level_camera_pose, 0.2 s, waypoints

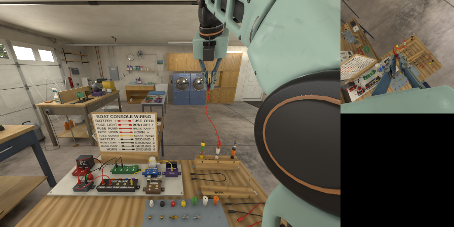R 154 56 493, 21 83 52, 93 -1 -37, 11. Base. Camera 681, 0 34 94, 100 0 0
R538514373521583552593499463011 B500500500

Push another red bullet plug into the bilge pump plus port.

R528518368518587546593500463000
